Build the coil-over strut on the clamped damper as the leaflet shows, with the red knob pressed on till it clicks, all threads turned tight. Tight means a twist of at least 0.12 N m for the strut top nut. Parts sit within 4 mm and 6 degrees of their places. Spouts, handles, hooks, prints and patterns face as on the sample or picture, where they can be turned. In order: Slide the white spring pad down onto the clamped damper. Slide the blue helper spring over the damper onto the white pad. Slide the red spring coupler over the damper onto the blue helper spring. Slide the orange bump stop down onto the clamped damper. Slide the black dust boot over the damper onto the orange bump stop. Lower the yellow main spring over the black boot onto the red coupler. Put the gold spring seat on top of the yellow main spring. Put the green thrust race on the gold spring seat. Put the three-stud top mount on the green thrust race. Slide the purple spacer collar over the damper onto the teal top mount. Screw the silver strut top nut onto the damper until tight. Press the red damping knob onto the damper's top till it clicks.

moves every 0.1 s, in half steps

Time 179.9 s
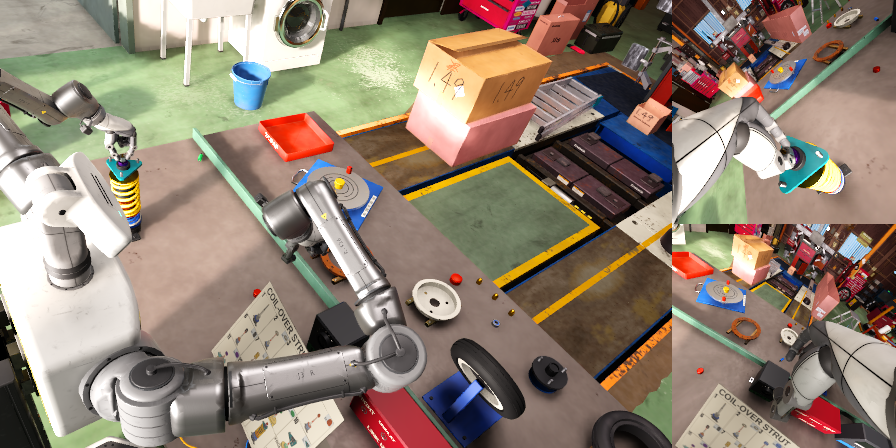C543 R527725456494600507579500562030t514519622i516582623m507547580r489543571e563688368 L392765566500600500410500456004t516465634i518437635m506453573r489456565e331665495

L494500503500614500500t502482494i502518493m500500497r500499497
L496500504500616500500t502484495i503516494m500500497r500499497
L496500504500614500500t502485495i503515494m500500497
L498500504500614502500t501486495i502514495m500499497r500499498
L500500504500614502500t501487496i501514495
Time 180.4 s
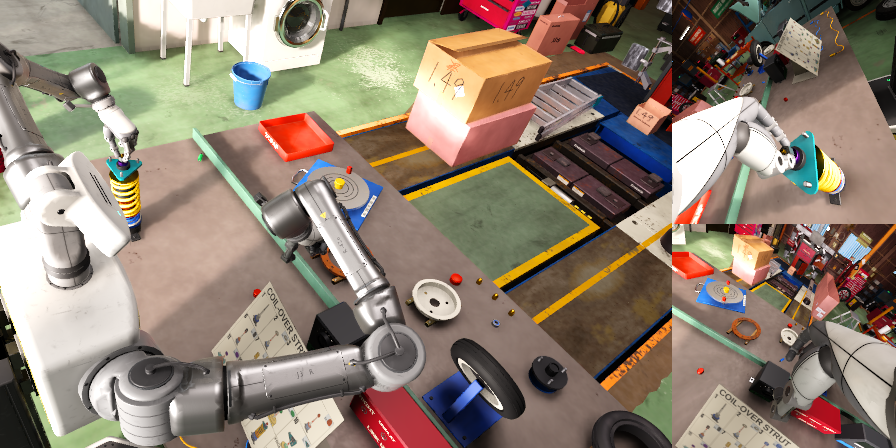C543 R527725456494600507579500562030t514519622i516582623m507547580r489543571e563688368 L391765566500600501415500552005t516465634i518436635m507452569r489455561e343674511

L500500502500614502500t502484495i502517494r500498499
L502500502500614502500t502480493i503521492
L504500502498616502500t502480493e575528551
L504498502498616502500t502480493
L506498501500616502500t502481493i503519492
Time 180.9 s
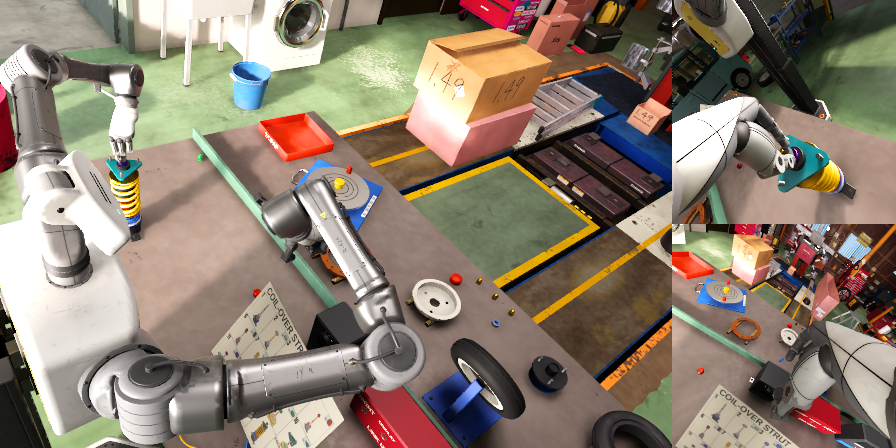C543 R527725456494600507579500562030t514519622i516582623m507547580r489543571e563688368 L390766566501600500499500600004t516464634i517437635m507452568r489453560e358681523

L506498499500616502500t502481494i503519493
L506498497500602502500t501491497i502510497
L508498495500578502500t500499500i500500501
L508498495500548502500t500501500i500499500e517492504
L505498493500522500500
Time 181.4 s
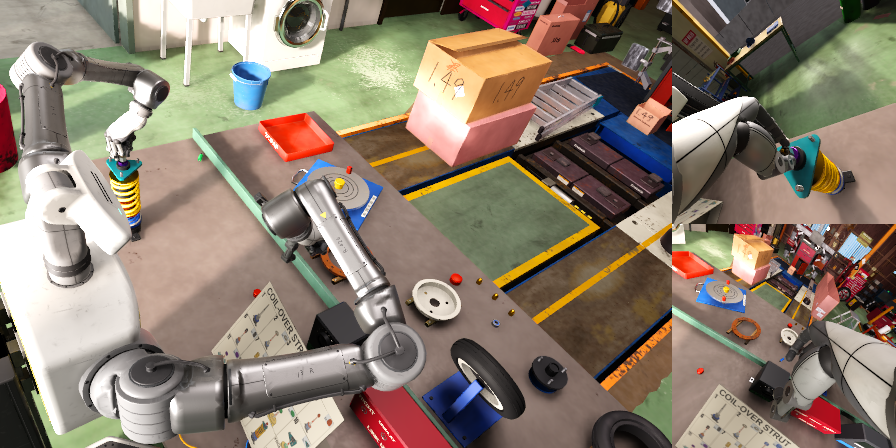C543 R527725456494600507579500562030t514519622i516582623m507547580r489543571e563688368 L391766567500600500562500579008t516467634i517434636m507452568r489453560e363679525

L505498493500502500500i500500499
L501498494500492500500t500500499i499500499
L502498496500468500500t499503499i499496499m500500501
L502498496500430500500t499504500i499494500m500499504r500502505
L500498498500400500500t499505500i499494500m500500505
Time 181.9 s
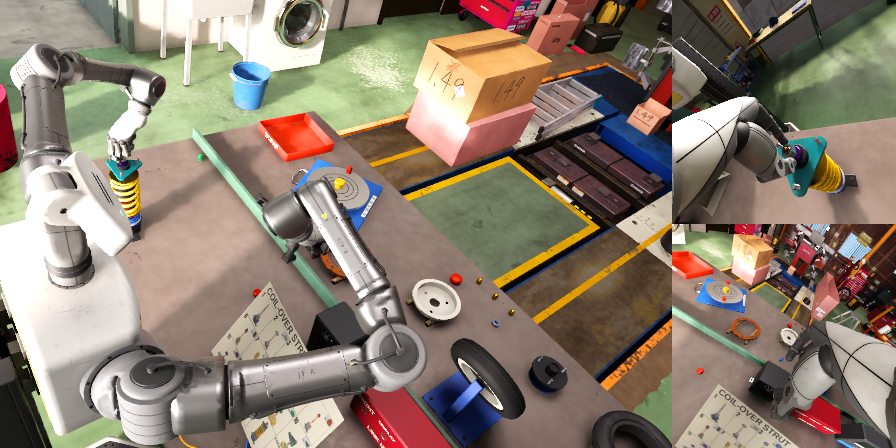C543 R528725456494600507579500562030t514519622i516582623m507547580r489543571e563688368 L392766566499600500533500594015t515471634i516429635m507451570r489454563e363680525

L498498498500390498500t500502501i500497501m500501508r500501506
L498496498502388498500r500501506
L498496496502388498500t500499500i500501500m500500504r500501505
L500496496502386498500t500499500m500500502r500501504
L500496496502388498500m500500502r500501502
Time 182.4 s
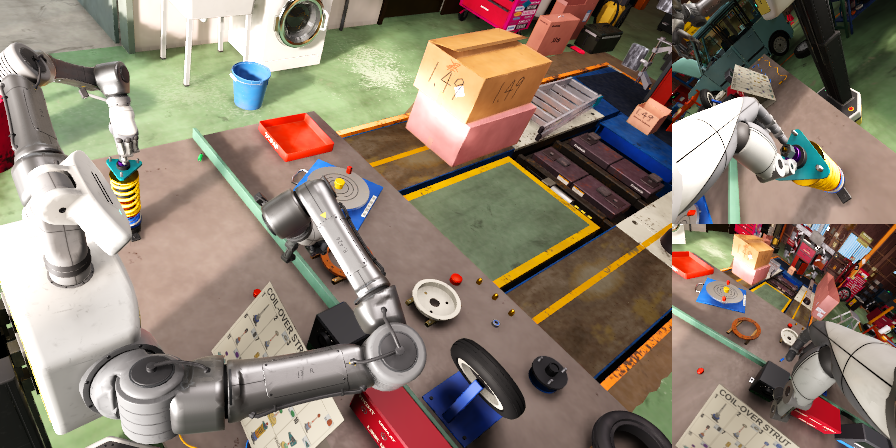C543 R527725456494600507579500562030t514519622i516582623m507547580r489543571e563688368 L392766566499600500448499585016t515472634i516427636m507452577r489456570e353679519

L500496496502388498500m500500502
L500496496502388498500m500500502
L500496498502386498500m500500502e437466436
L500496498502386498500
L500496496502388496500
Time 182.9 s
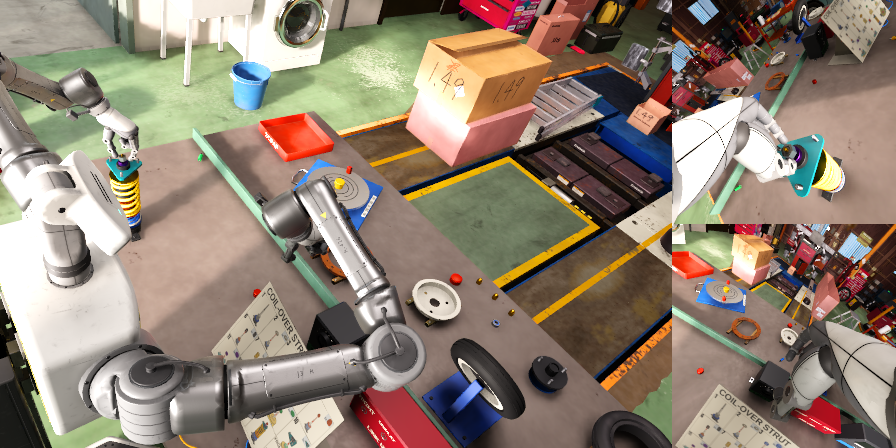C543 R527725456494600507579500562030t514519622i516582623m507547580r489543571e563688368 L392766567499600499400499503016t515472634i516427635m507453580r489457571e337671504

L497496494502388498500
L500496496502398500500
L500496496504412500500
L502496496504424500500
L502494498502430500500
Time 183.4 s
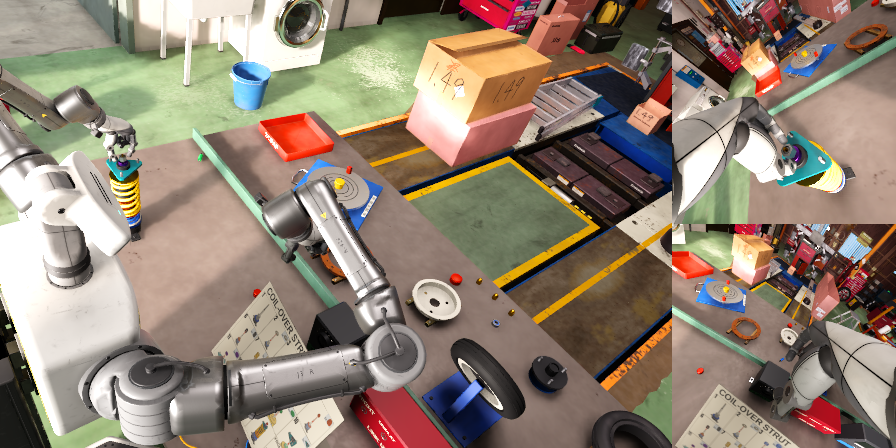C543 R527725456494600507579500562030t514519622i516582623m507547580r489543571e563688368 L392766567500600500436500423016t515472634i516427635m507453580r489457571e333661495

L502496498502434500500
L502498498502434500500
L500498496502430500500e538476518
L500498496502416500500
L497498494502404500500
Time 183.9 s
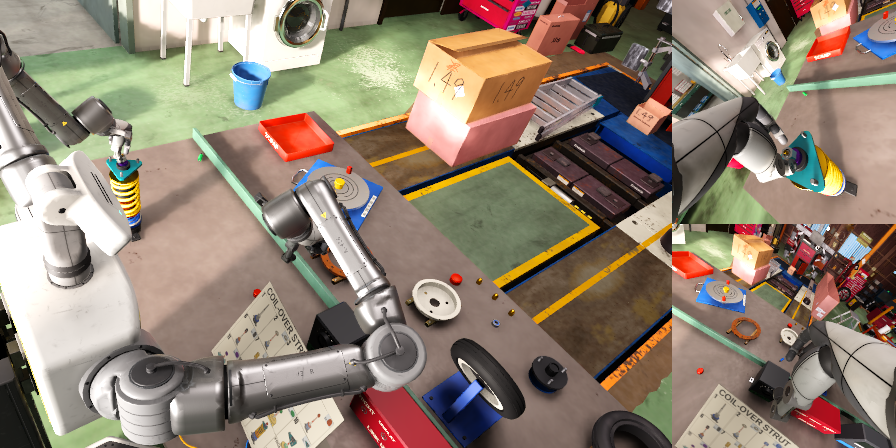C543 R527725456494600507579500562030t514519622i516582623m507547580r489543571e563688368 L392765567501600500498500400016t515472634i516427635m507453580r489457571e343652498

L497500492500414502500
L499500492498438502500
L499500494498468502500
L500498496500488502500
hold
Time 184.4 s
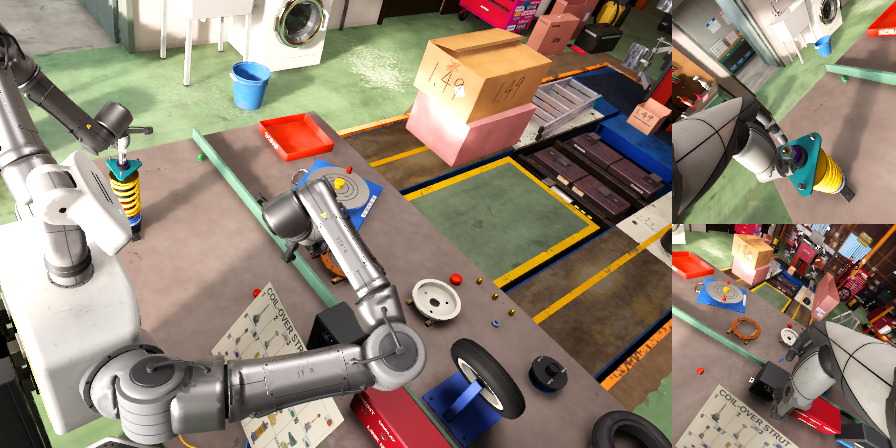C543 R527725456494600507579500562030t514519622i516582623m507547580r489543571e563688368 L391766567500600500536500407016t515472634i516427635m507453580r489457571e345656503

hold
L502496496500486500500
L502496496500470500500
L502496496500466500500
L502498498500466502500
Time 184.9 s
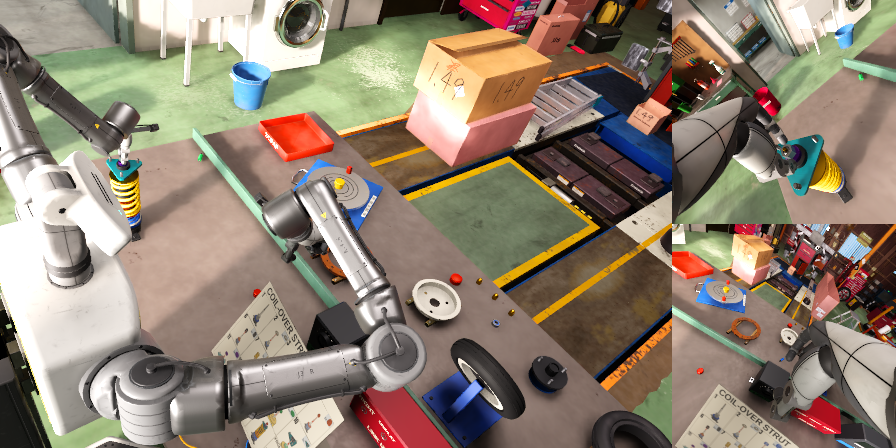C543 R527725456494600507579500562030t514519622i516582623m507547580r489543571e563688368 L392766566500600500553500415016t515472634i516427635m507453580r489457571e345659505

L500496498500456502500
L498498496500446500500
L500498496502450500500
L500498496500464502500
L500498496500480502500
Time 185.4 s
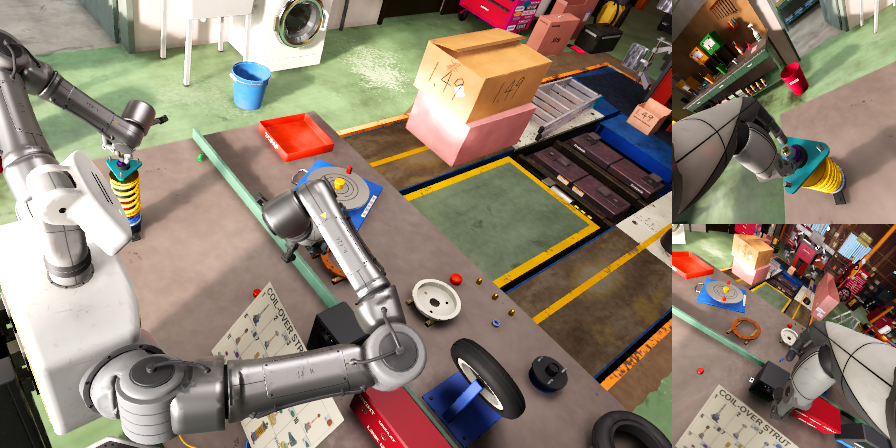C543 R527725456494600507579500562030t514519622i516582623m507547580r489543571e563688368 L391766566500600500580500441016t515472634i516427635m507453580r489457571e346668511

hold
hold
Lt500498500i500502500
Lt501495500i500505500
hold
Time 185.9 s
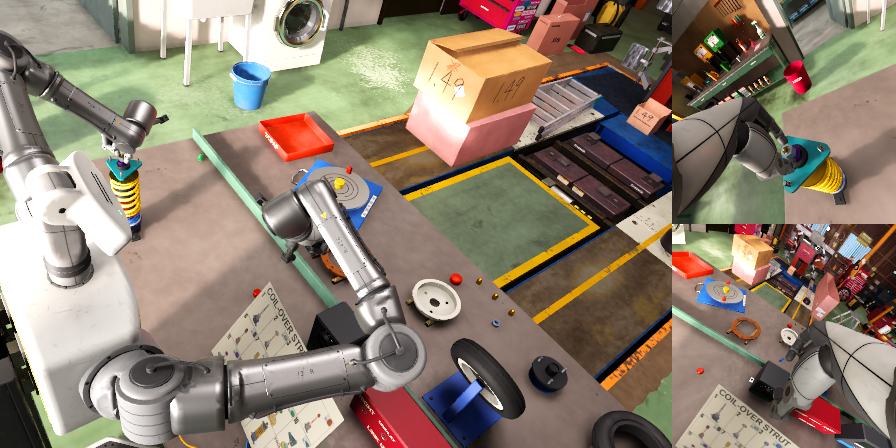C543 R527725456494600507579500562030t514519622i516582623m507547580r489543571e563688368 L392766566500600500581500442011t515469634i516430636m507453580r489457571e346669512

Lt501496500i501505500
Lt501496500i501505500
Lt500497499i500504499
Lt501489497i501511497m500500498r500500498
Lt502481493i503519492m500500496r500500497
Lt502477492i504523491r500500497
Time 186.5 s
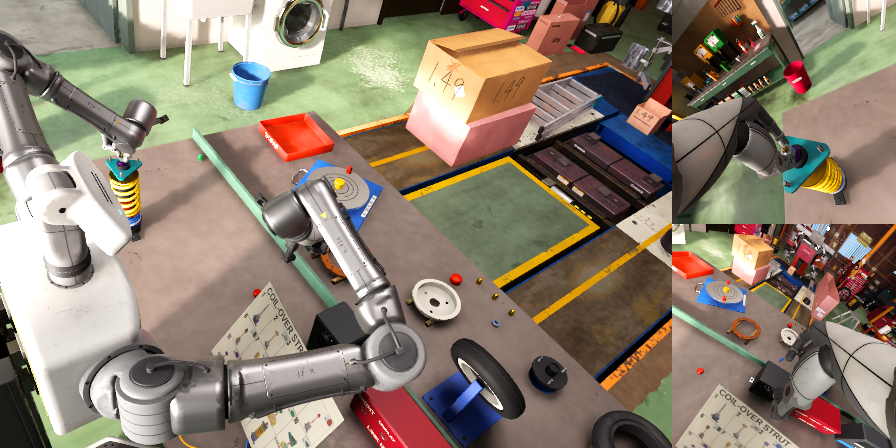C543 R527725456494600507579500562030t514519622i516582623m507547580r489543571e563688368 L391766566500600500581500442005t516464634i517435635m507453577r489457569e346669512

L500496498500506500500t502478492m500500497r500500497
L500496498500518500500t502477492m500500497r500500497
L500496498502554500500t502477492m500500497r500500497
L500496500502590498500t502477492m500500497r500500497
L500496500500610498500t502477492m500500497r500499497
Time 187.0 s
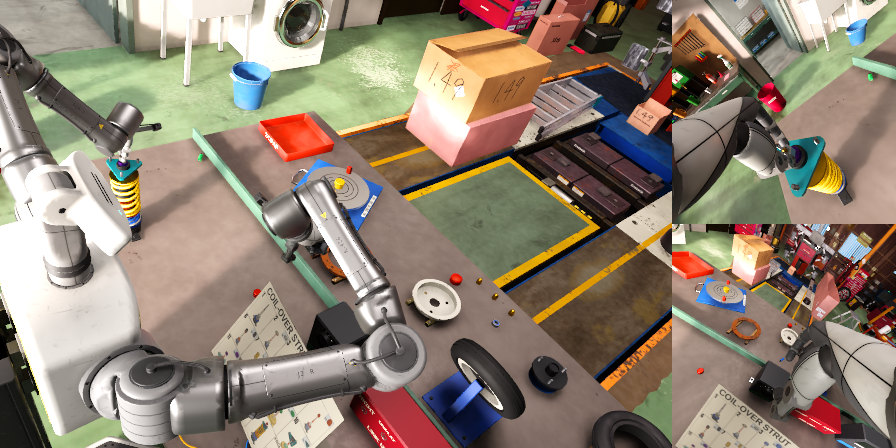C543 R527725456494600507579500562030t514519622i516582623m507547580r489543571e563688368 L391766567500600500548500412005t516465634i517436635m507452573r489457564e345661506

L502494500500616500500t502477492m500500497r500499497
L504494500502618500500t502478492i504520492m500500497
L502494498500616498500t502478492m500500497r500499498
L500496496500598498500t502478492i503517493m500499497
L499496494498578498500t502479493i502516494r500499499
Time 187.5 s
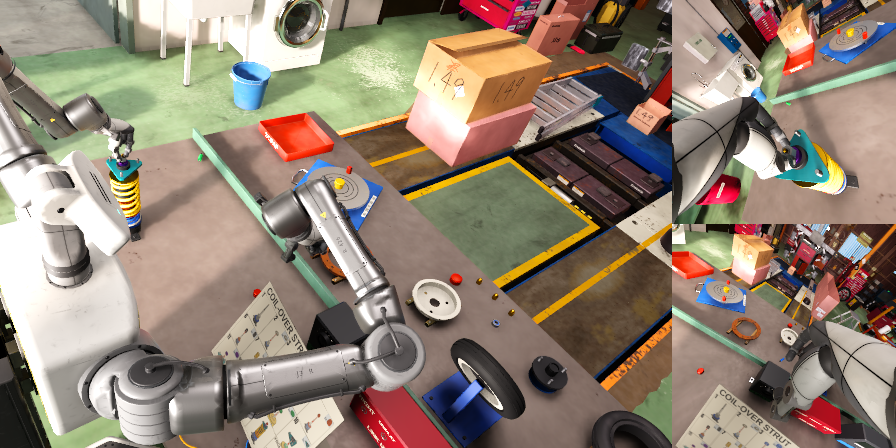C543 R527725456494600507579500562030t514519622i516582623m507547580r489543571e563688368 L392766567500600501463500407005t516466634i519437635m507452569r489455561e340653497

L499496494498568500500t502479493i501516494r499498499
L499498494498574500500t502479493
L500498496500592498500t502480493e471562509
L500498496500608498500t502482494i503516494
L502498496500616498500t501483494i503516494
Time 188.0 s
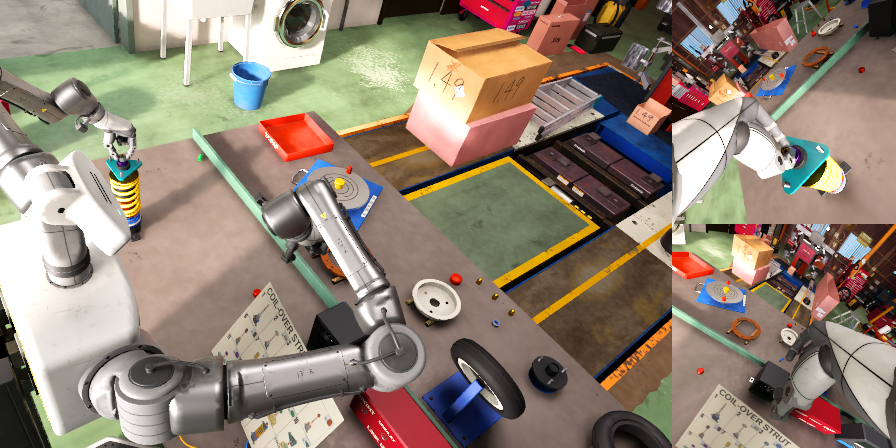C543 R527725456494600507579500562030t514519622i516582623m507547580r489543571e563688368 L392766566500600501405500468005t516465634i517435635m507451568r488453560e332667497

L502498496500616500500t501483494
L502498496498616502500t501482494
L500498496498616502500t502480493i503518493
L500498496498616502500t502478492i503519492
L499498494498616502500t502478492i503520492
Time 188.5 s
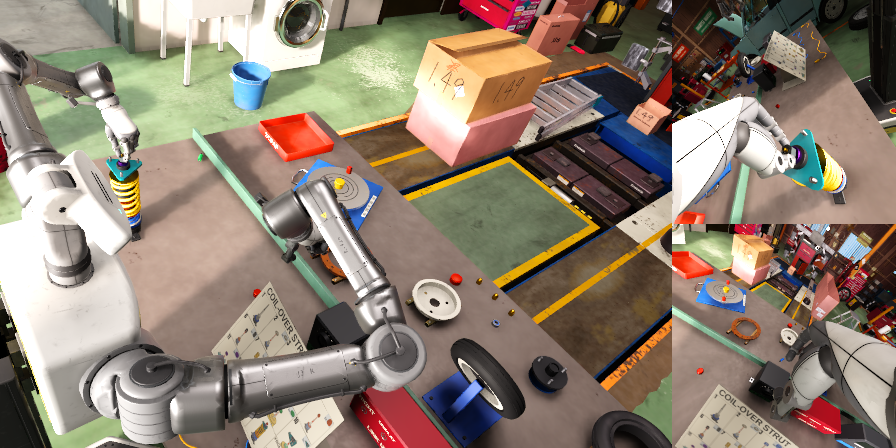C543 R527725456494600507579500562030t514519622i516582623m507547580r489543571e563688368 L392766566501600501417500556005t516465634i518435635m507451568r488453560e345675513

L499498494498616502500t502477492
L500498496500618502500t502477491i503521492e576530553
L500498496500616502500t502476491
L500496496500616504500t502477491
L500498496500616504500t502478492i504521492
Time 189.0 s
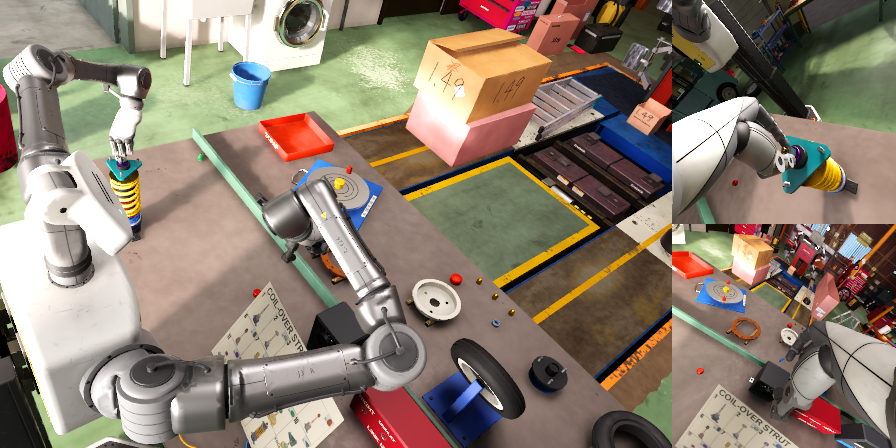C543 R527725456494600507579500562030t514519622i516582623m507547580r489543571e563688368 L392766566501600500506500600005t516465634i517435635m507451568r488453560e360681524

L500498496500606504500t501487496i502512496
L500498496500582502500t500499500i500501500
L500498496500552502500t500501500i499500500
Li500499500
Lt500500499
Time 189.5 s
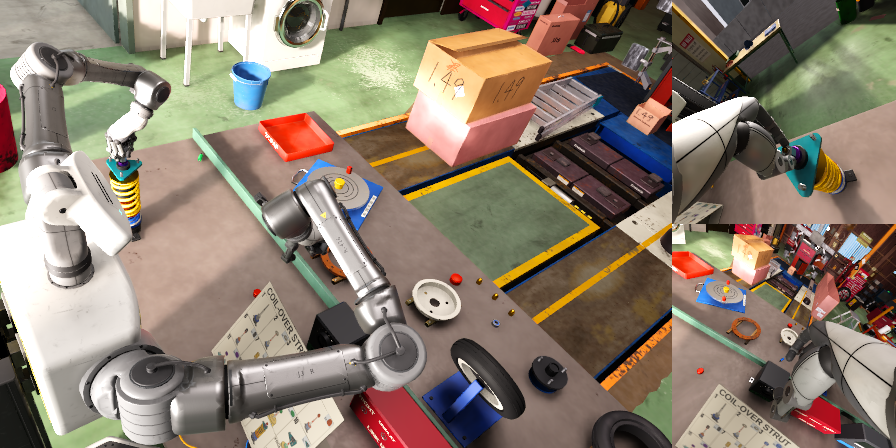C543 R527725456494600507579500562030t514519622i516582623m507547580r489543571e563688368 L391766566500600500563500578008t516467634i517434635m507451568r488453560e363680525

L500498496500492500500i500499500
L500498496500470500500t499503500i499495500
L500498496502432500500t499505500i499494500m500502504r500502505e504506504
L500498496502402500500m500501504r501503507
L500496498502390500500t500502500i500498500m500501508r501503507
